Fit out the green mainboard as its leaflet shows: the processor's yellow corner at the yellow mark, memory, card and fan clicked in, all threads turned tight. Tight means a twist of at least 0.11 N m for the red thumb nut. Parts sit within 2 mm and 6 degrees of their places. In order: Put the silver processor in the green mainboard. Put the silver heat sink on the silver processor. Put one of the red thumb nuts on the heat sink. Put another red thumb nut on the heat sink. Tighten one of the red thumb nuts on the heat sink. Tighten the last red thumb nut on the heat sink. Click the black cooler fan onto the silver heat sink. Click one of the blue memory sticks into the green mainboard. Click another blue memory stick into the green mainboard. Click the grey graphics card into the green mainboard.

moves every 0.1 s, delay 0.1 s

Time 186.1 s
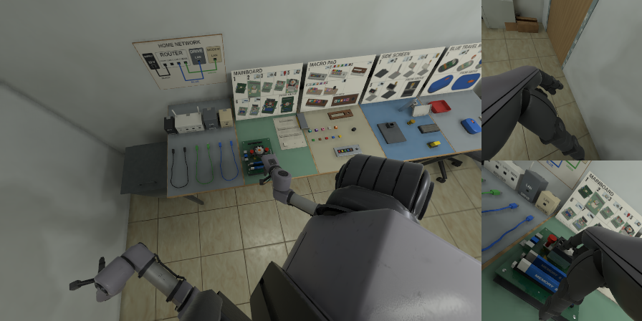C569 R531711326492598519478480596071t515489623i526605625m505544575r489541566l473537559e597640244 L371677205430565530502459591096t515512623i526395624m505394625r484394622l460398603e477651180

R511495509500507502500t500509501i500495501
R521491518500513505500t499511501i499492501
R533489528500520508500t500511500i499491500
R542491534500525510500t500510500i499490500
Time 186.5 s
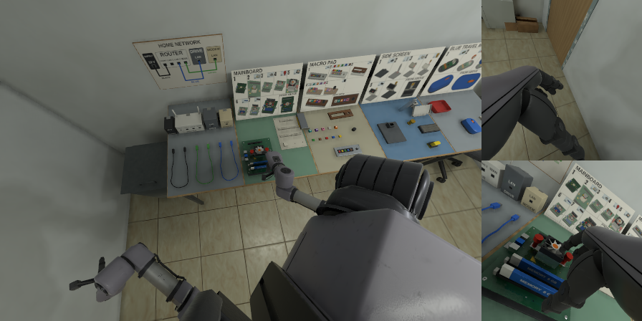C569 R537709331489597520493480598057t515499624i525597626m505544575r489541566l473537559e601639247 L371677205430565531502459591096t515512623i526395624m505394625r484394622l460398603e477651180

R546495537500528511500t500505500i499490500
R548499539500530511500t500505500i500495500
R548500539500530510500t500503500i500495500
R549500540501530510500t500511500i499492500m500500499r500500499
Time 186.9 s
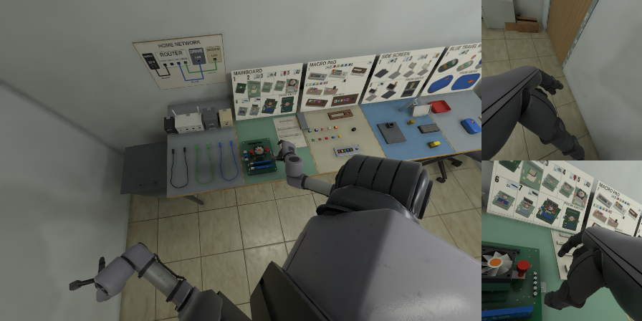C569 R556707347482595525536483592043t515507624i524587626m505544575r489541566l473537559e612633262 L371677205430565531502459591096t515512623i526395624m505394625r484394622l460398603e477651180

R548500540501530511500t500501500i500499500r500499500
R547501538500530511500i500501500
R548500538500530511500
R547500539500529510500
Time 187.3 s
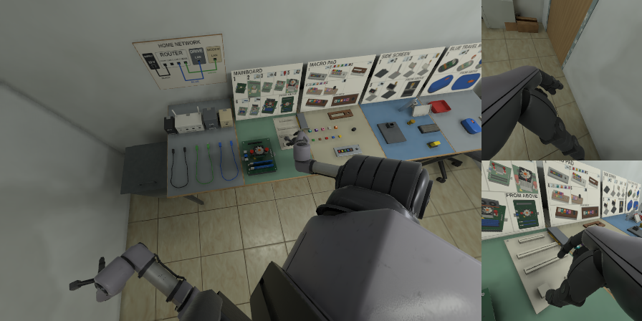C569 R577707364479592534574492567039t515510624i524584626m505544574r489540566l473537559e617625279 L371677205430565531502459591096t515512623i526395624m505394625r484394622l460398603e477651180

R548502539500530510500t500499500
R545505537500529510500
R542515534500526510500
R534522529500522508500
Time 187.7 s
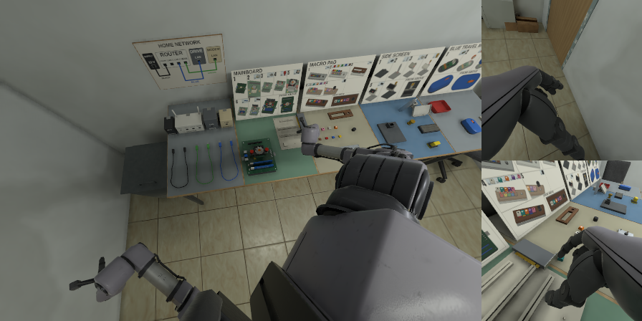C569 R599709383481588544596508526041t515509624i524585626m505544574r489540566l473537559e615620296 L371677205430565531502459591096t515512623i526395624m505394625r484394622l460398603e477651180

R525523519499517506500
R514516511499510504500
R507509505
hold
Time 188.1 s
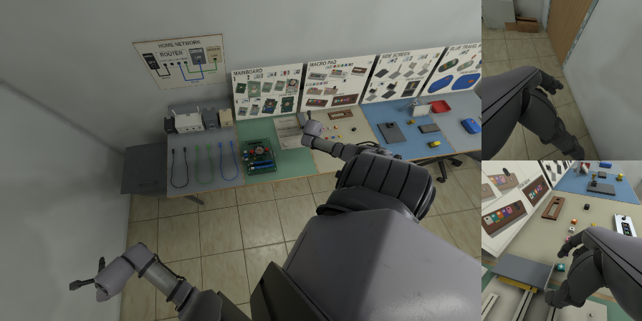C569 R607716389483587546598515509041t515508624i524585626m505544574r489540566l473537559e607626299 L371677205430565530502459591096t515512623i526395624m505394625r484394622l460398603e477651180

hold
hold
R499505509500500499500
R497510518
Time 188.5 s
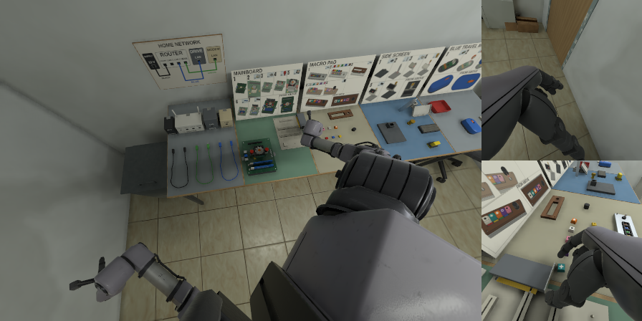C569 R607717389483587546599514509041t515508624i524585626m505544574r489540566l473537559e607626299 L371677205430565530502459591096t515512623i526395624m505394625r484394622l460398603e477651180

R495516517
R497519509
R499519502
R499515500
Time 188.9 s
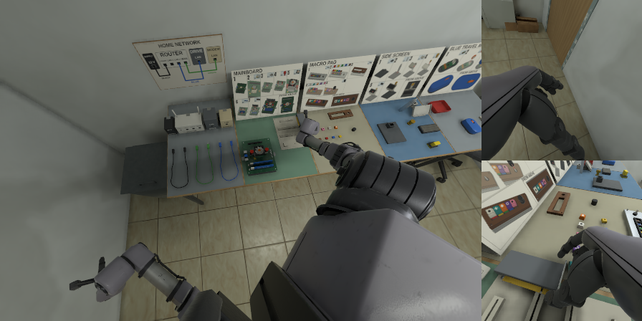C569 R606725395483587546599514509041t515508624i524585626m505544574r489540566l473537559e592634303 L371677205430565530502459591096t515512623i526395624m505394625r484394622l460398603e477651180

R499508500
hold
hold
hold
Rt500502500i500497500
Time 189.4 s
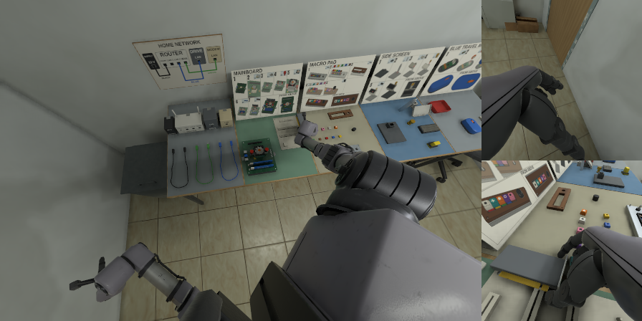C569 R605727395484587546599514509041t515508624i524585626m505544574r489540566l473537559e589635303 L371677205430565530502459591096t515512623i526395624m505394625r484394622l460398603e477651180

Rt500504500i500495500
hold
Rt500503500i500495500
Rt500503500i500495500
Ri500495500
